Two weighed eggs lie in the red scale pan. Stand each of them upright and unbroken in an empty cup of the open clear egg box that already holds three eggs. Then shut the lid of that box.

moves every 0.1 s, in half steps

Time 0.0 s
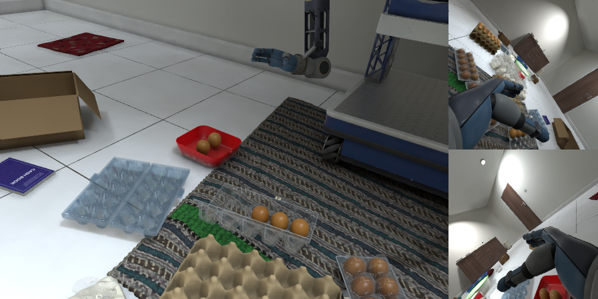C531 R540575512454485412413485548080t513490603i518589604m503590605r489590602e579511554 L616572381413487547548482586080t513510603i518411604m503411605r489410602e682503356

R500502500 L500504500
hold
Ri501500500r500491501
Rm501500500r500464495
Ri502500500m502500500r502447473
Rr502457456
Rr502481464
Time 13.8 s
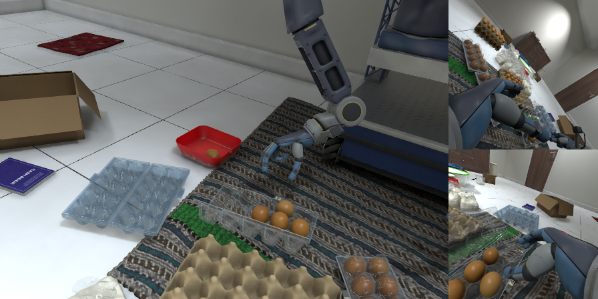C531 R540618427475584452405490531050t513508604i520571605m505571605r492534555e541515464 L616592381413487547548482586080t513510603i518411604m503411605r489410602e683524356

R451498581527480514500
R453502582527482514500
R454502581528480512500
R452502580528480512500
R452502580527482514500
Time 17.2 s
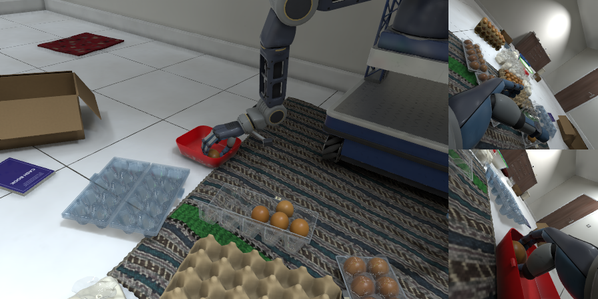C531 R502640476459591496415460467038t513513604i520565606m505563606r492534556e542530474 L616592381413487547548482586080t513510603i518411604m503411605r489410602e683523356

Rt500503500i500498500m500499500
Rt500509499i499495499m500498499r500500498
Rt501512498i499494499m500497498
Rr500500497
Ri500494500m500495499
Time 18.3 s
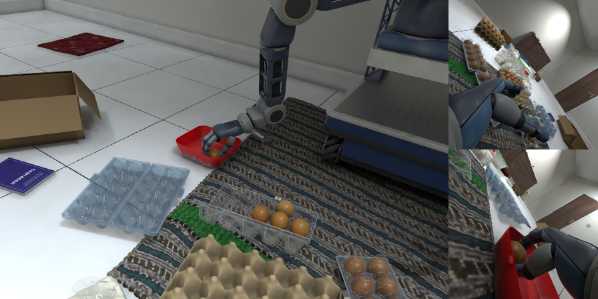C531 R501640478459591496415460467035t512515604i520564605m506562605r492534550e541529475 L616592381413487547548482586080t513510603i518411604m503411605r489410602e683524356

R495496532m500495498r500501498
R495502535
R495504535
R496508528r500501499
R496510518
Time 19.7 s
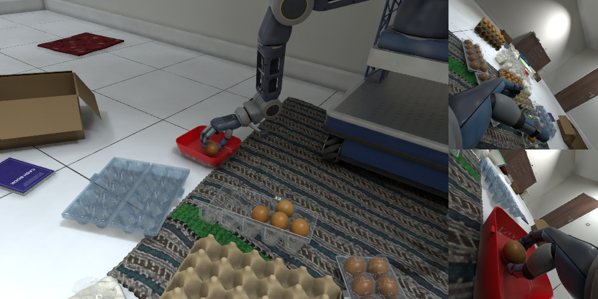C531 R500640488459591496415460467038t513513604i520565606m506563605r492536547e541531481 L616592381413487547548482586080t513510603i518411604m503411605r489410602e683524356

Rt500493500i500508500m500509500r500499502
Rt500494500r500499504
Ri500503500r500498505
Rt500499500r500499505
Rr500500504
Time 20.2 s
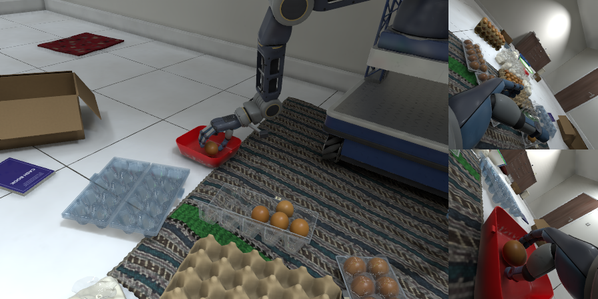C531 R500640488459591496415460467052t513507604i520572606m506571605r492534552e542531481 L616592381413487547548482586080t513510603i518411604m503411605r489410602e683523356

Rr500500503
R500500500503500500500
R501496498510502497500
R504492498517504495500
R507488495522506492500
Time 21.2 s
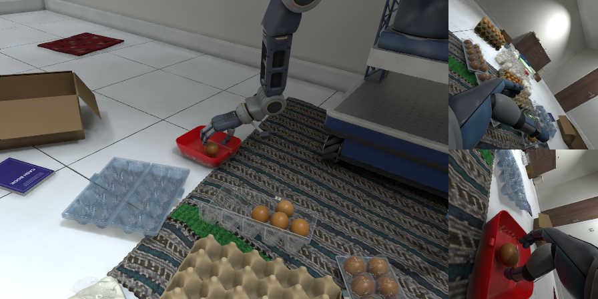C531 R502635485469590530408480466052t513507604i520572606m506572605r492534555e542520462 L616592381413487547548482586080t513510603i518411604m503411605r489410602e683523356

R501496473532510489500
R500496472530508491500
R500498472529508490500
R499500476525508491500
R501500483518506494500
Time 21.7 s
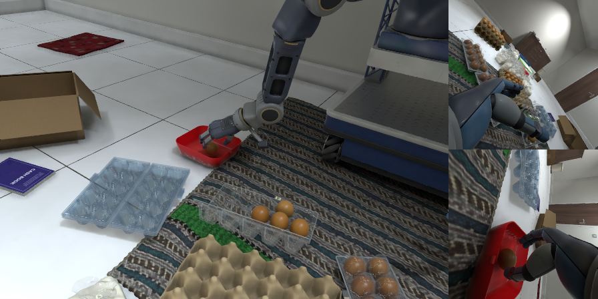C531 R503633479480581555405497470052t513507604i520572606m506572605r492534555e549518442 L616592381413487547548482586080t513510603i518411604m503411605r489410602e683523356

R502502488511504496500
R499502494
hold
hold
R498512506502492501500
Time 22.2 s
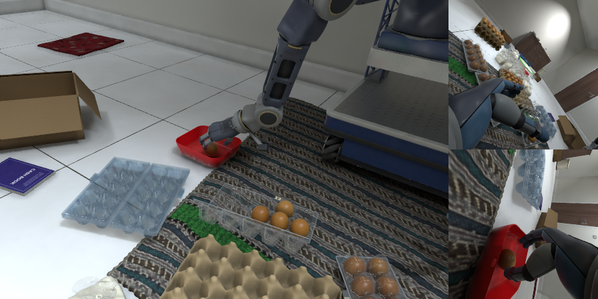C531 R503633478483579559404500472052t513507604i520572606m506572605r492534555e551519438 L616592381413487547548482586080t513510603i518411604m503411605r489410602e683523356

R494522513502484501500
R493532522500482500500
R490536525500484500500
R493534522500490500500
R493526515
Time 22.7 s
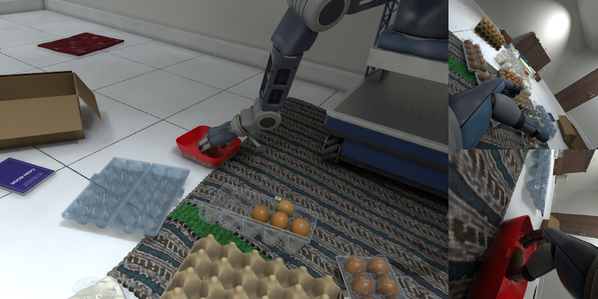C531 R501640483475578557409500459052t513507604i520572606m506572605r492534555e549526445 L616592381413487547548482586080t513510603i518411604m503411605r489410602e683523356

R495516509
hold
hold
hold
Rt500505500i500496500m500495500
R500502500
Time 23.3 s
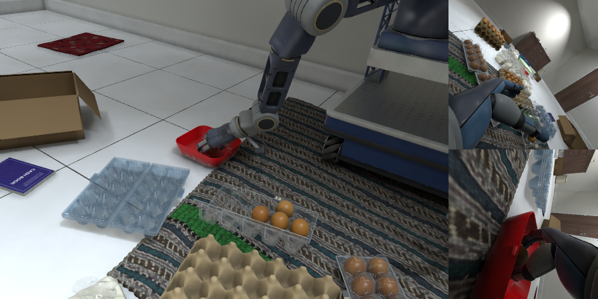C531 R500641484475579556409500459048t513509604i520570606m506569605r492534555e549528446 L616592381413487547548482586080t513510603i518411604m503411605r489410602e683523356

Rt500505500i500496500m500495500
Rt500504500i500496500m500495500
Rt500504500i500495500m500495500
Rt500504500i500495500m500495500
Rt500499500i500494500m499500500
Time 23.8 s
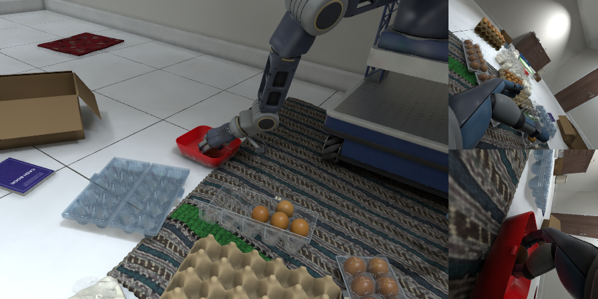C531 R500641484475579556409500459037t513513605i520563606m506563606r492534555e549528446 L616592381413487547548482586080t513510603i518411604m503411605r489410602e683523356

Ri500494500
Rt500501500i500498500m500499500
Rt500508499i499498499m500496499
Rt501511499i499498499m500495499r500500497
Rt501508499m500497499
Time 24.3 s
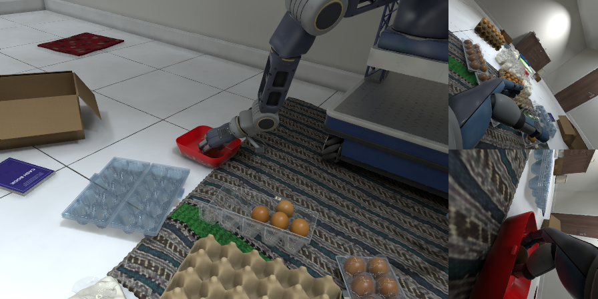C531 R500641484475579556409500459035t513514604i520562605m505563605r492534554e549528446 L616592381413487547548482586080t513510603i518411604m503411605r489410602e683523356

Rt501508499i500496499m500496499
Rt500509499i500495499r500500498
Rt500510499m500495499r500500498
Rt500511498i499494499m500494498r500500498
Rt501512498r500500498
R500492500r500500498
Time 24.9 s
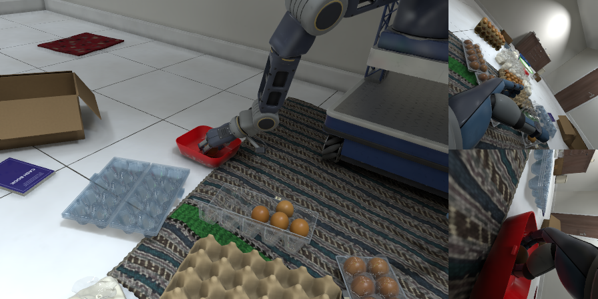C531 R500641484475579556409500459035t513514604i520561605m505562605r492534550e549527446 L616592381413487547548482586080t513510603i518411604m503411605r489410602e683523356

R500472500497500500500m500494499r500501498
R498446499497502500500t500513498r500501498
R500420500496502499500
R503412492487504500500t501514498i499493499m500493498r500501499e484392513
R509422479477508500500t501515497m500492498e486394527
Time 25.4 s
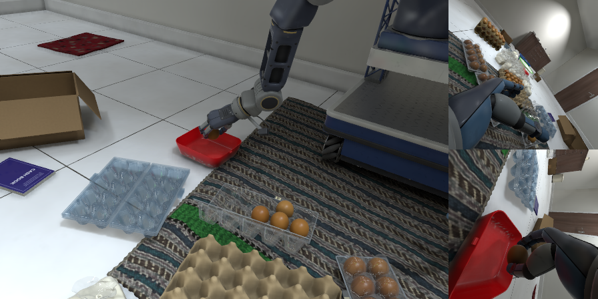C531 R501625483475582552408497461034t513514604i520561605m505562605r492535548e546510447 L616592381413487547549482586080t513510603i518411604m503411605r489410602e683523356

R515444468470512499500r500501499
R520468462467514499500
R520488459467514499500
R520500459464512500500
R520502459464512500500
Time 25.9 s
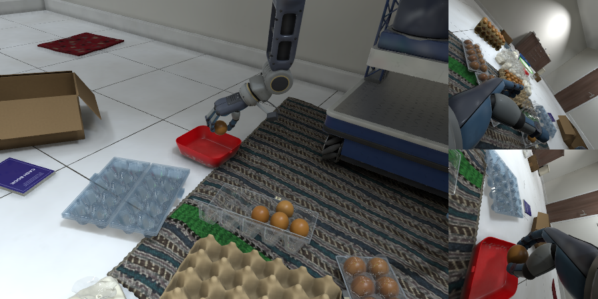C531 R506616473480594528404488474034t513515604i520561605m506562605r492536547e544496455 L616592381413487547548482586080t513510603i518411604m503411605r489410602e683524356

R520502459464514500500
R521504458466514498500
R522506459466512498500
R522506459466512501500
R521506461466514501500
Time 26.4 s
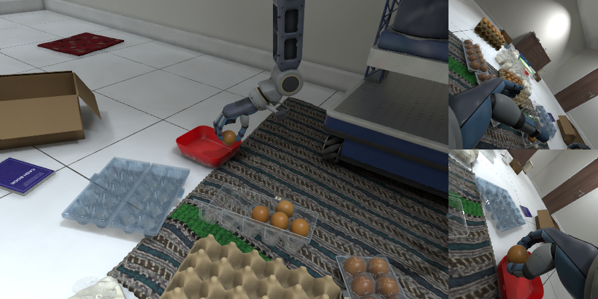C531 R512617460482598498402482492034t513515604i520561605m506562605r492536547e541496464 L616592381413487547548482586080t513510603i518411604m503411605r489410602e683524356

R520506459464514500500
R522506459464512500500
R522506459464512500500
R522506459466512498500
R521506458466512498500
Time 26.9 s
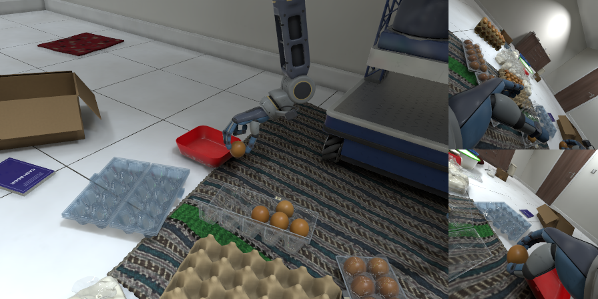C531 R518617448481593468402483510034t513515604i520561605m506562605r492536547e539501472 L616592381413487547548482586080t513510603i518411604m503411605r489410602e683524356

R522508459464514500500
R521508461466514501500
R522508459466512501500
R521510461464512500500
R520514462464514500500e502552530
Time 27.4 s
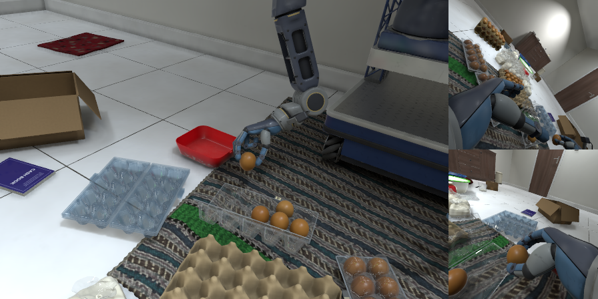C531 R524618436475578442404490527034t513515604i520561605m506562605r492536547e539512477 L616592381413487547548482586080t513510603i518411604m503411605r489410602e683523356

R517520465466514501500
R517528472467512499500
R511532483470510499500
R503532492477508500500
R501526498487504500500
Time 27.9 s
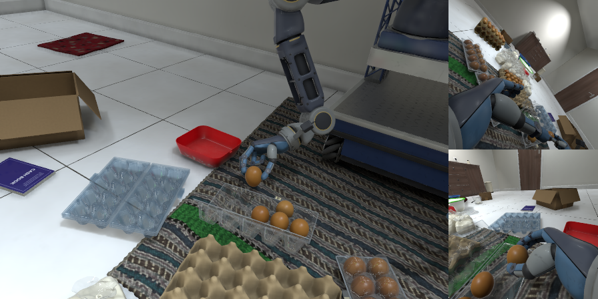C531 R527624429468559426408499539034t513515604i520561605m506562605r492536547e541529483 L616592381413487547548482586080t513510603i518411604m503411605r489410602e683523356

R502514501
hold
R500504500500500500500
hold
R497508495
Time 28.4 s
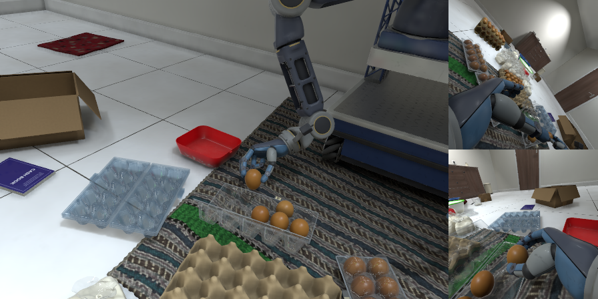C531 R527625429468557425408500540034t513515604i520561605m506562605r492536547e542531483 L616592381413487547548482586080t513510603i518411604m503411605r489410602e683523356

R492516484
R491528480
R491540480
R491540485
R498532493
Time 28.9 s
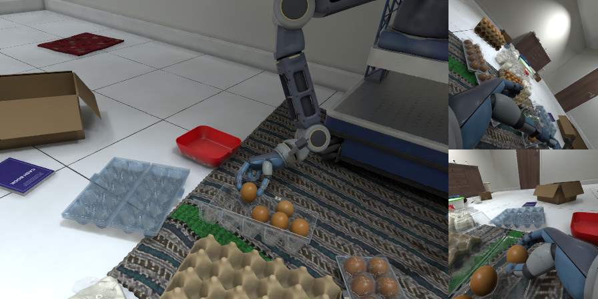C531 R525633425468557425408500539034t513515604i520561605m506562605r492536547e543537480 L616592381413487547548482586080t513510603i518411604m503411605r489410602e683523356

R500526500
R500522500
R500516500
hold
R500504500
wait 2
Rt500507499i500496499m499496499
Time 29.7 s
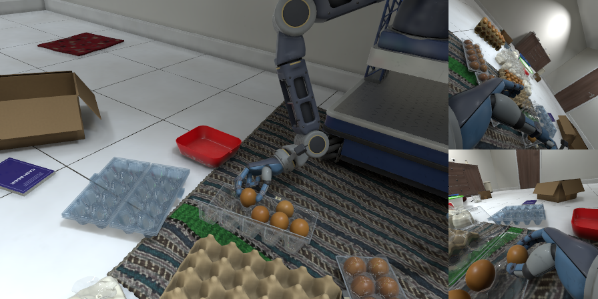C531 R525637425468557425408500539034t513515604i520561605m506562605r492536547e545541479 L616592381413487547548482586080t513510603i518411604m503411605r489410602e683523356

Rt500501500i500499500m500499500
Rt500498500i500502500m500502500
Rt500496500i500505500m501505500
Rt500491500i500512500m500511500r500499502
Rt500480500i500522500m500522500r500499504
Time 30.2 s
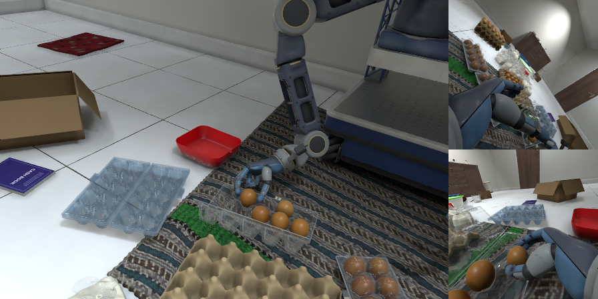C531 R525637425468557425408500539045t513509605i520567606m506568606r492536547e545540479 L616592381413487547548482586080t513510603i518411604m503411605r489410602e683523356

Rt500481499i500520500m500522500r500499504
Rt500486498m500515499r500499505
Ri500506498r500499505
Ri500503499
hold
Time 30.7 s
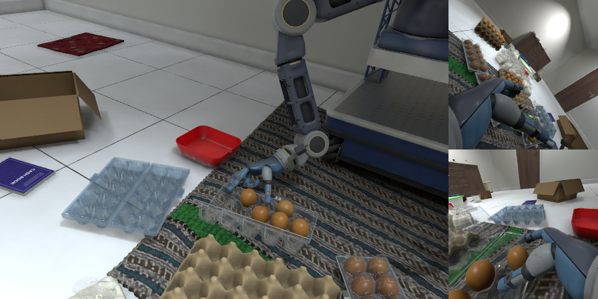C531 R525637425468557425408500539080t512490603i520587605m506590605r492534554e545540479 L616592381413487547548482586080t513510603i518411604m503411605r489410602e683523356

Rr500500501
hold
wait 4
R498502499
R498492499
R500474500502498501500
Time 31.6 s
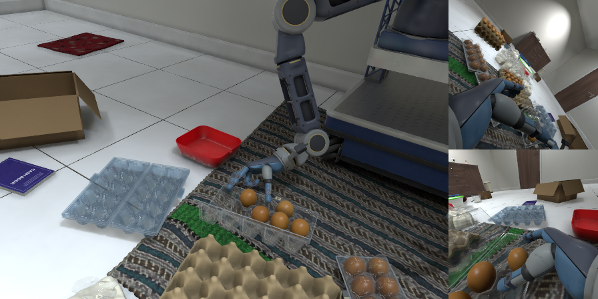C531 R525635425468558425408500539080t512489603i520589604m506590605r492534555e544540479 L616592381413487547548482586080t513510603i518411604m503411605r489410602e683523356

R498458499505492504500
R494448495511484509500
R492452491514478511500
R490462490517474514500
R490472490516474515500
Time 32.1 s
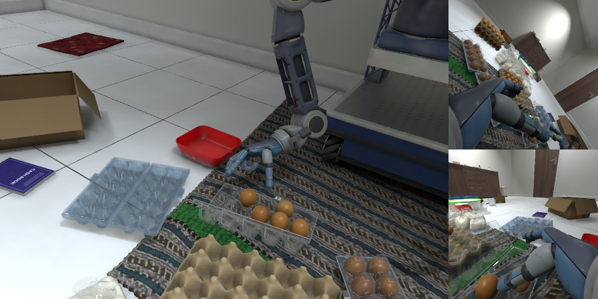C531 R523622423475563427403487521080t512489603i520589604m506590605r492534555e541526476 L616592381413487547548482586080t513510603i518411604m503411605r489410602e683523356

R490478490516474515500
R489482488519472515500
R489486488519472515500
R489488488517474514500
R489488488517474514500
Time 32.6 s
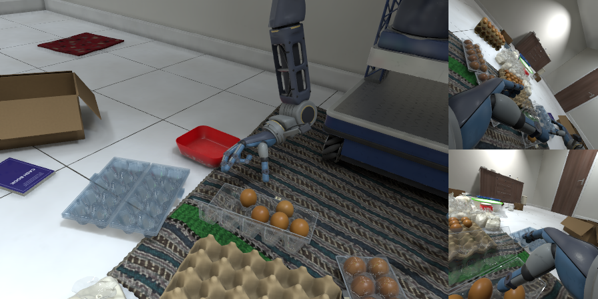C531 R521617420484572433404472493080t512489603i520589604m506590605r492534555e540517470 L616592381413487547548482586080t513510603i518411604m503411605r489410602e683523356

R490488487519474515500
R490488487519474515500
R489488488517472514500
R490488490516472515500
R490488490516474515500
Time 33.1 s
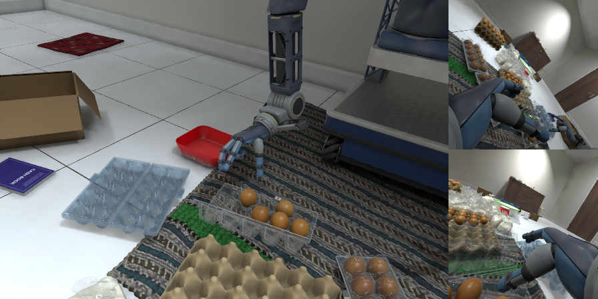C531 R518613417489581443416461462080t512489603i520589604m506590605r492534555e541507462 L616592381413487547548482586080t513510603i518411604m503411605r489410602e683523356

R490490487519474515500
R490490487519474515500
R490490487517474514500
R490488487517474514500
R492488488519472515500
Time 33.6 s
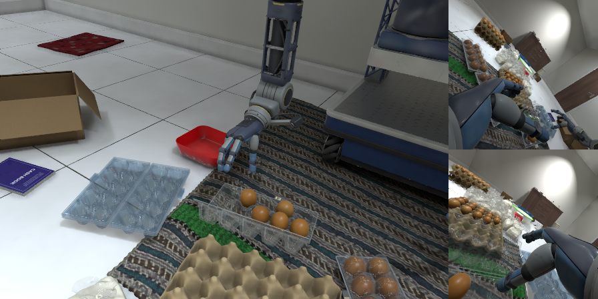C531 R516610414490588453433460438080t512489603i520589604m506590605r492534555e543502457 L616592381413487547548482586080t513510603i518411604m503411605r489410602e683523356

R492488488519472515500
R490490487517474514500
R490490487516474515500
R492490488517474514500
R492492491514478511500
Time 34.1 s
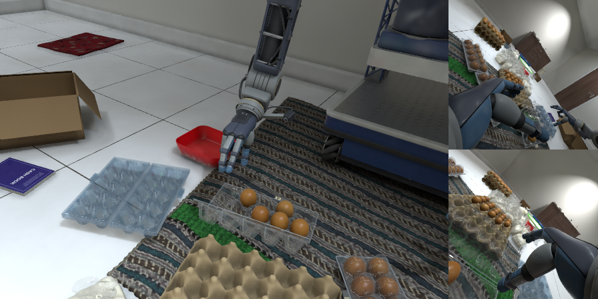C531 R513606412488593465456464418080t512489603i520589604m506590605r492534555e545496450 L616592381413487547548482586080t513510603i518411604m503411605r489410602e683523356

R493494492511484509500
R497500495508490506500
hold
hold
hold
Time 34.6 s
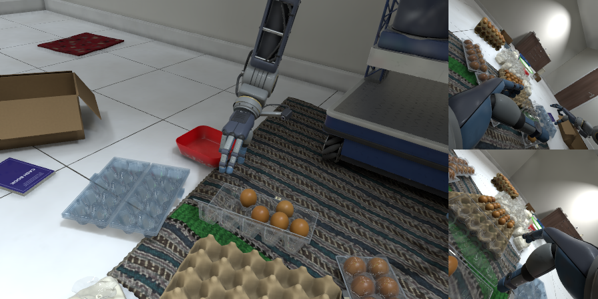C531 R513606411486594468463466414080t512489603i520589604m506590605r492534555e546494448 L616592381413487547548482586080t513510603i518411604m503411605r489410602e683523356

R492500481
R483496461
R477494446
R475494442
R474492439
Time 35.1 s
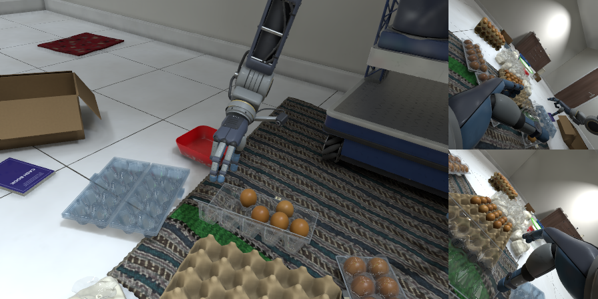C531 R508603399487594468463466414080t512489603i520589604m506590605r492534555e548494444 L616592381413487547548482586080t513510603i518411604m503411605r489410602e683523356

R473492438
R471496436
R473500438
R473506438
R473512438
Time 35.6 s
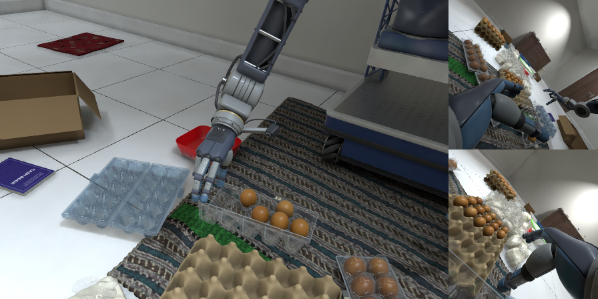C531 R500603382487594468463466414080t512489603i520589604m506590605r492534555e550499439 L616592381413487547548482586080t513510603i518411604m503411605r489410602e683523356

R473518438
R475522442
R480538458
R489554476
R496566492
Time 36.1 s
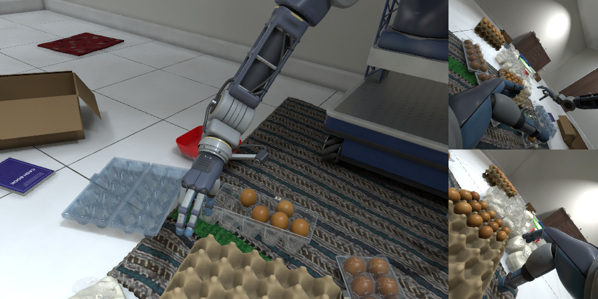C531 R496612371487594468463466414080t512489603i520589604m506590605r492534555e552514436 L616592381413487547548482586080t513510603i518411604m503411605r489410602e683523356

R500568503
R505566517
R510552526
R515516535
R518480542
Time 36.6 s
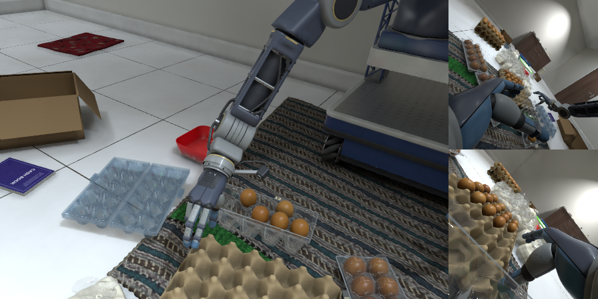C531 R498622377486594468463465414080t512489603i520589604m506590605r492534555e552524438 L616592381413487547548482586080t513510603i518411604m503411605r489410602e683523356

R515460545
R518458545
R520464549
R523472554
R525482558
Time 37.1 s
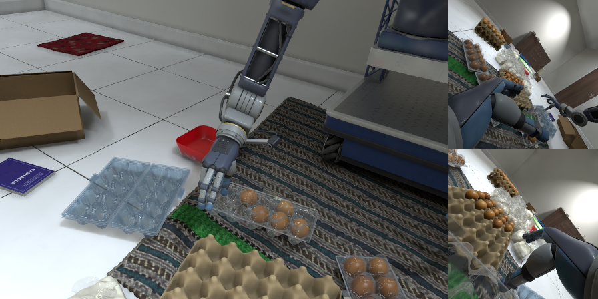C531 R504611391486594468463465414080t512489603i520589604m506590605r492534555e548506442 L616592381413486547549482586080t513510603i518411604m503411605r489410602e683524356

R527490560
R526502561
R524512560
R525524558e492496519
R525530556e492510517
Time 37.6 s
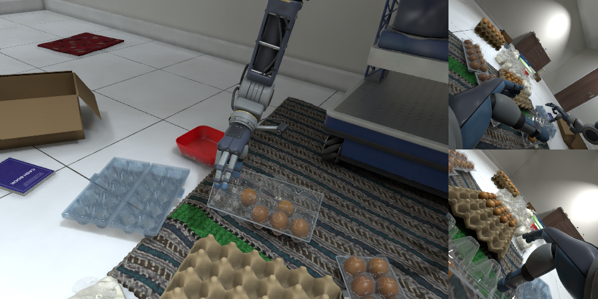C531 R511613408486594468463465414080t513489603i520589604m506590605r492534555e546501447 L616592381413487547548482586080t513510603i518411604m503411605r489410602e683523356

R520534546
R515532535
R509522520
R504510511
R503504502
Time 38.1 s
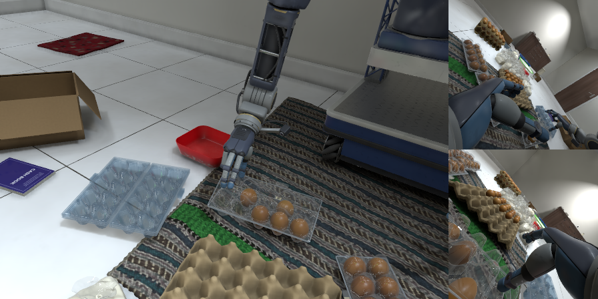C531 R514618415486594468463466414080t513489603i520589604m506590605r492534555e544505451 L616592381413487547548482586080t513510603i518411604m503411605r489410602e683523356

R508506499
R517512495
R525518491
R522520492
R515520494
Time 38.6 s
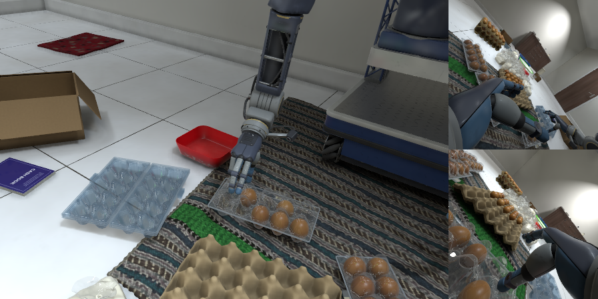C531 R519621413486594468463466414080t513489603i520589604m506590605r492534555e545507449 L616592381413487547548482586080t513510603i518411604m503411605r489410602e683523356

R508514496
hold
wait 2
R500504500
R500508500
R500510503
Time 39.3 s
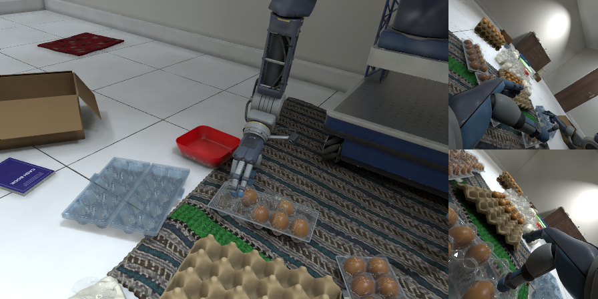C531 R520622413486594468463466414080t513489603i520589604m506590605r492534555e545509449 L616592381413487547548482586080t513510603i518411604m503411605r489410602e683523356

R499510502
R500508500
R501508498
R500508500
R500508500
R500510500
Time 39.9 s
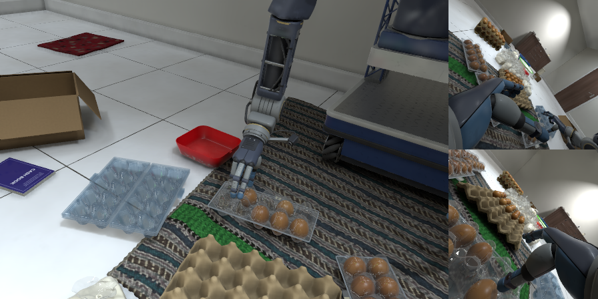C531 R520623413487594468463466414080t513489603i520589604m506590605r492534555e545510449 L616592381413487547548482586080t513510603i518411604m503411605r489410602e683523356

R500512500
R500512500
R500512500
R500512500
R500514500t500502501
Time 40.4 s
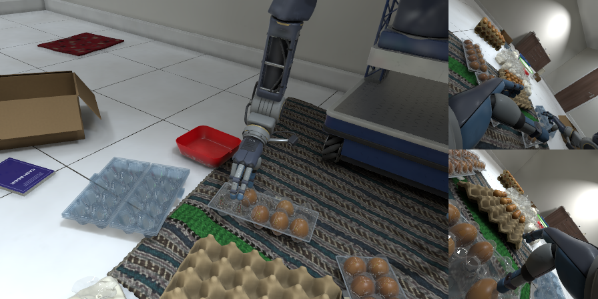C531 R520624413487594469463466414080t513488603i520589604m506590605r492534555e545510449 L616592381413487547548482586080t513510603i518411604m503411605r489410602e683523356

R500504500
hold
hold
hold
hold
R498504499500500500500
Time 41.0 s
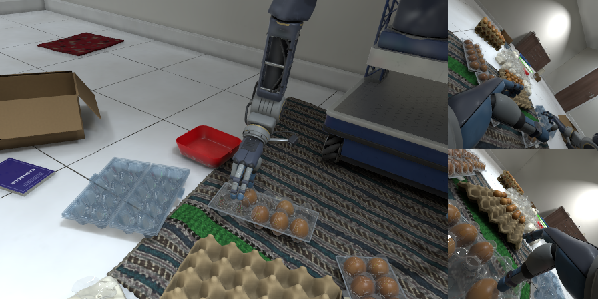C531 R520624413487594469463466414080t513490603i520589604m506590605r492534555e545510449 L616592381413487547548482586080t513510603i518411604m503411605r489410602e683523356

R500492500t500499500
R500472500
R500450510
R502428527
R502420545
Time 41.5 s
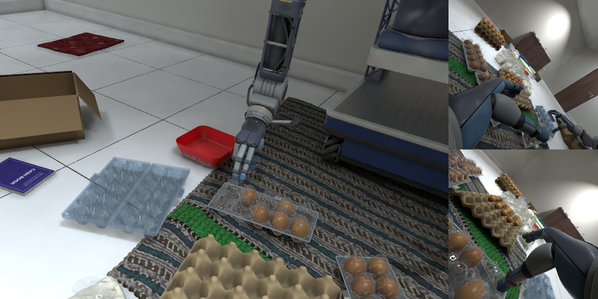C531 R520610417486594469463466414080t513489603i520589604m506590605r492534555e545499450 L616592381413487547549482586080t513510603i518411604m503411605r489410602e683523356

R504422559
R505436558
R504454544
R502474527
R500490513
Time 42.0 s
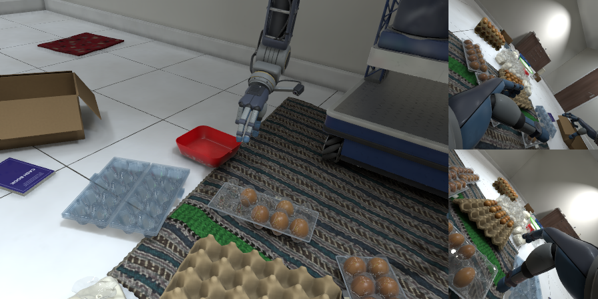C531 R521596429487594469463466414080t513489603i520589604m506590605r492534555e545484458 L616592381413487547548482586080t513510603i518411604m503411605r489410602e683523356

hold
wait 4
R500504497
hold
hold
hold
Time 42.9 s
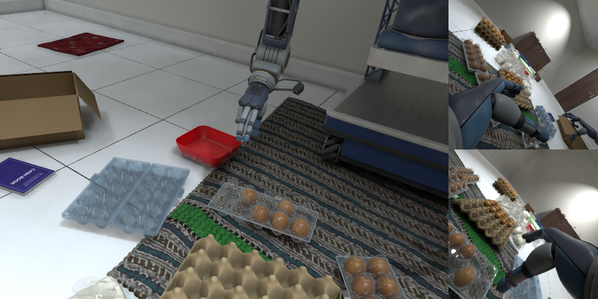C531 R521596429487594469463466414080t513489603i520589604m506590605r492534555e545483458 L616592381413487547548482586080t513510603i518411604m503411605r489410602e683523356

R500504500
hold
hold
hold
hold
